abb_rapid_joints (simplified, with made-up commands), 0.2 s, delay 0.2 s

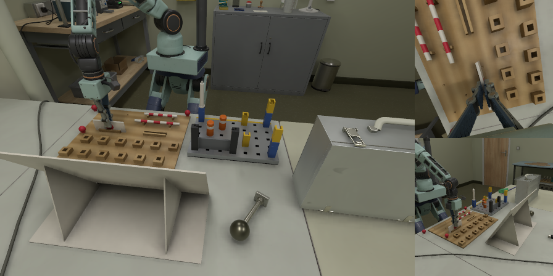R joints 38 48 43 101 -43 48 -73, 530 -60 53, 0 0 -100, 99 15 0, 5. Torso joints 278. Base. Camera 1093 473 533, -76 -18 -63, -26 97 3
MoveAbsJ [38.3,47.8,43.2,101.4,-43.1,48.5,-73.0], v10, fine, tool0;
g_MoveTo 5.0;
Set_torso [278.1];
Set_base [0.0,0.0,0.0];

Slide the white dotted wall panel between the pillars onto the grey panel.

MoveAbsJ [38.6,47.2,43.7,101.4,-42.5,49.0,-73.3], v20, fine, tool0;
g_MoveTo 0.0;
Set_base [0.2,-0.1,0.0];
